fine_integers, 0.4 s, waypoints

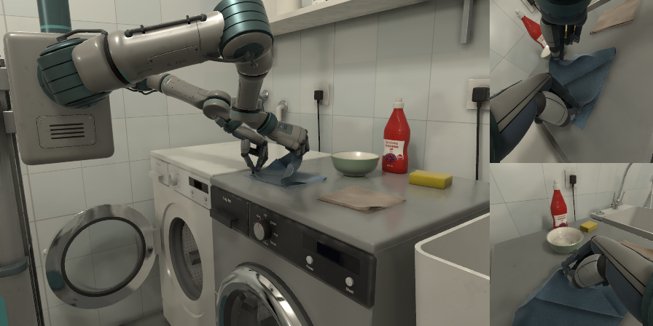R 642 -57 925, 49 39 -77, 67 -74 5, 0, tips 19 46 120, 30 55 121, 6 50 122, -8 29 64, -17 31 56. L 546 29 875, 1 -3 -100, -90 44 -2, 0, tips 15 -42 122, 22 -50 120, 7 -54 123, -8 -29 68, -17 -30 60. Camera 30 -896 1107, 45 87 -20, 89 -46 -2
64184,-5671,92492,-25918,-10273,-9507,0,1912,4616,12003,2973,5523,12119,644,5044,12224,-760,2881,6383,-1690,3099,5640,54595,2868,87535,16511,-26646,510,0,1545,-4193,12171,2208,-5034,11956,706,-5378,12305,-777,-2883,6814,-1678,-3008,5958

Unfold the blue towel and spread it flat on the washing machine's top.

64179,-5673,92490,-25918,-10271,-9513,0,1964,7063,10596,2020,3863,11439,450,3748,11453,-790,2917,6257,-1684,3096,5709,54292,2971,87235,16505,-26639,498,1952,1542,-2981,12218,2355,-6418,12325,576,-6550,12268,-871,-3149,7742,-1788,-3237,7021
